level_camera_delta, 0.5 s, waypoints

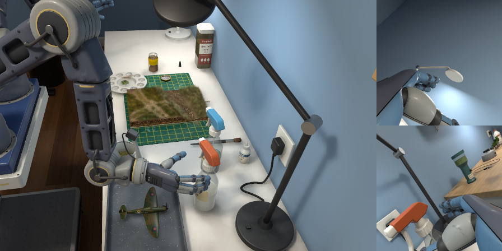R 42 549 521, 83 12 55, 55 0 -83, 81, tips 13 -10 103, 18 90 104, 3 90 105, -10 90 102. L -306 419 1237, 96 -17 -23, -15 38 -91, 81, tips 13 10 103, 18 -89 104, 3 -89 105, -11 -90 102. Camera 1458, 3 63 78, 100 -5 0

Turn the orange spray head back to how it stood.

R449479458500508500500t500499500i500499500m500499499r500500500 L500500500
